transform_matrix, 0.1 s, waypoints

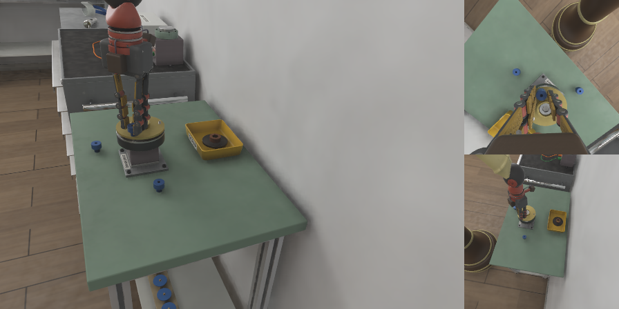R 615 201 138, 0 1 -100, -87 50 0, 27. Camera 662 -508 507, 22 81 -54, 97 -21 9
matrix: -0.500 -0.866 -0.001 0.615 -0.866 0.500 0.007 0.201 -0.005 0.005 -1.000 0.138; gripper: 0.027

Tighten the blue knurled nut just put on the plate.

matrix: -0.502 -0.865 -0.002 0.616 -0.865 0.502 0.006 0.201 -0.005 0.005 -1.000 0.138; gripper: 0.038
